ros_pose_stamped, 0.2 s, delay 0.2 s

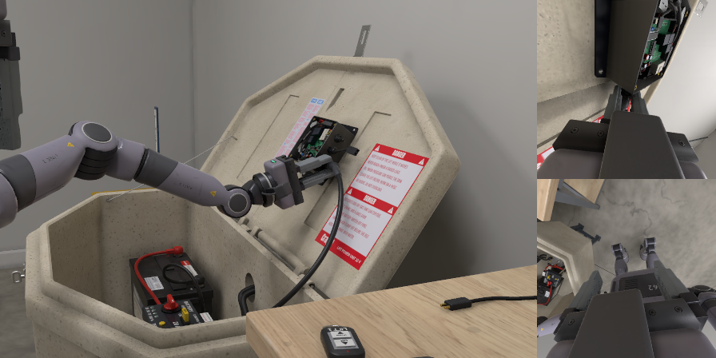R 339 41 1135, 0 0 -100, 0 -100 0, 94. L 379 866 969, 68 68 27, -19 -19 96, 20. Camera 738 -268 1211, -38 90 -22, 92 40 1
right_pose: {position: {x: 0.3389, y: 0.0415, z: 1.1354}, orientation: {x: -1.000, y: 0.000, z: 0.000, w: 0.000}}
right_gripper: {position: 0.0940}
left_pose: {position: {x: 0.3793, y: 0.8663, z: 0.9689}, orientation: {x: 0.232, y: 0.557, z: 0.736, w: 0.306}}
left_gripper: {position: 0.0202}

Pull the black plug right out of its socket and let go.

right_pose: {position: {x: 0.3388, y: 0.0412, z: 1.1354}, orientation: {x: -1.000, y: 0.000, z: 0.000, w: 0.000}}
left_pose: {position: {x: 0.3803, y: 0.8673, z: 0.9669}, orientation: {x: 0.187, y: 0.443, z: 0.810, w: 0.336}}
left_gripper: {position: 0.0001}
